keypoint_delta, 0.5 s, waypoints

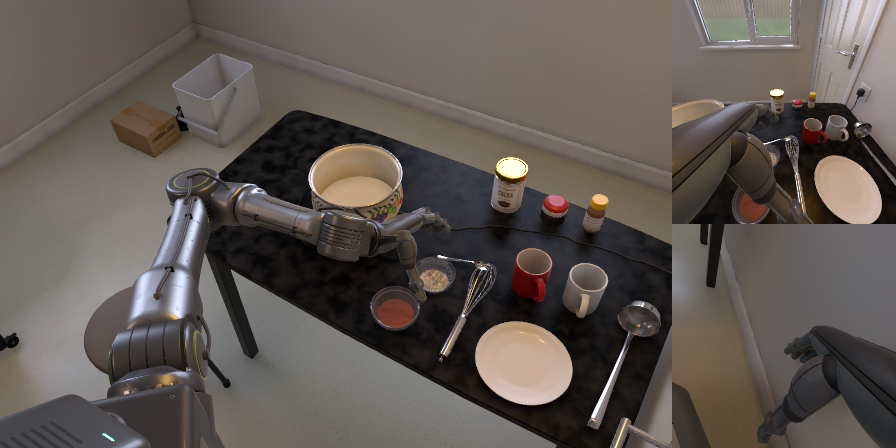R 55 1592 -8, 0 100 0, 98 0 18, 114, tips 18 -13 147, 25 124 148, 5 125 149, -15 125 145, -33 123 122. L 116 907 722, 52 84 -17, -35 3 -94, 114, tips 18 30 137, 25 -142 136, 5 -144 135, -15 -143 133, -34 -140 109. Camera 1911, -6 73 68, 100 8 0

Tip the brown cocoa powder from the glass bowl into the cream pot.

R500500500500500500500500500 L396626519589471536488478554t500498501i501501502m500503503r500502503l501503503
